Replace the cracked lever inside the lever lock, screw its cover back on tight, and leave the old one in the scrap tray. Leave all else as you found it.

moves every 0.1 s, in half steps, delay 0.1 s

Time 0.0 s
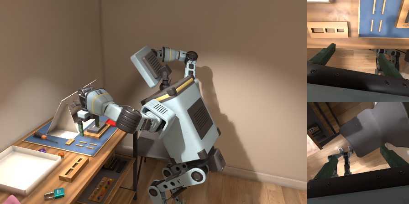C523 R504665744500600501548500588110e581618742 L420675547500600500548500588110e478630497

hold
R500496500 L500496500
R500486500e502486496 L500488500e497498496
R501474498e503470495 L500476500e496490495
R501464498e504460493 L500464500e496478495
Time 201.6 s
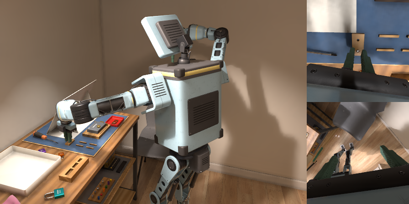C523 R555619725500600500578500562110e620564684 L378712574499600500589501454017e422632516

hold
L500500500
L500500500500500500482
hold
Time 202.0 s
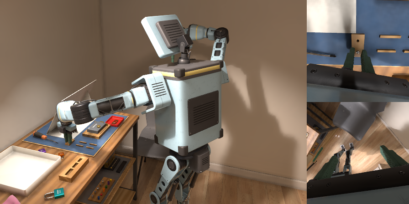C523 R555619725500600501578500562110e620564684 L378714573499600500589501454017e422632516

hold
hold
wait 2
L500486500
L500472500
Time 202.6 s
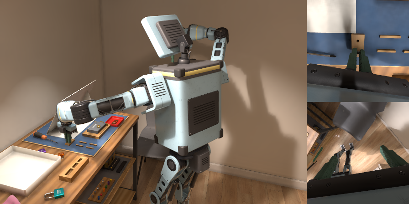C523 R555619725500600501578500562110e620564684 L379714573499600500589501453008e422632516

L503468504
L510472507
L527474523
L547476540e495488504
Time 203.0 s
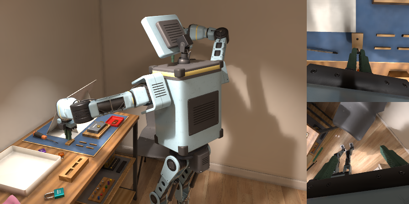C523 R555619725500600501578500562110e620564684 L380707574499600500589501454008e422630515

L565474553e494494512
L572472561e494502517
L575474565
L575482565
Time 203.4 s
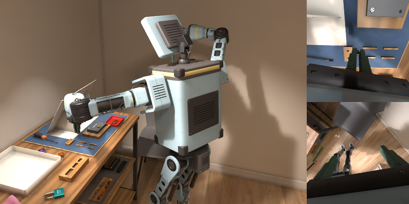C523 R555619725500600501578500562110e620565684 L392701585499600500589501453008e421629517

L573488569
L571494572
L568498573
L565498571
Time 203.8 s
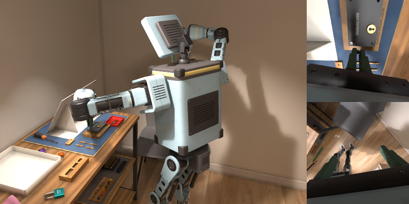C523 R555619725500600501578500562110e620565684 L408699601500600500589500454008e419633526

L552502560
L538506549e496508547
L526508540
L519508537
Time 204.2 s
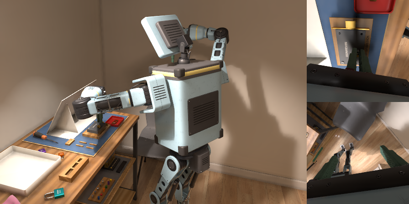C523 R555619725500600501578500562110e620565684 L420699615500600500589500454008e417636539

L515508532
L512508529
L505504516502500501500
hold
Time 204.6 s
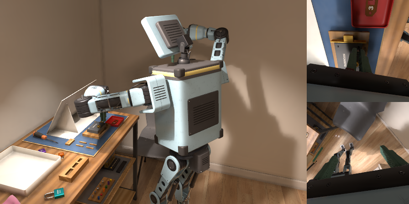C523 R555619725500600501578500562110e620565684 L424701622500600500589500454008e417639547

L500500500
hold
hold
L501504498
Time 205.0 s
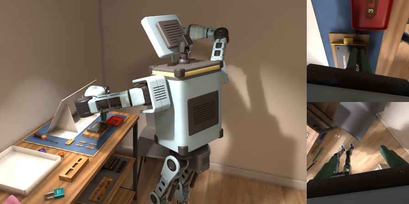C523 R555619725500600501578500562110e620565684 L424701623500600500589500454008e418639547

L502508496
L503510495
L502508496
L501508498498500499500
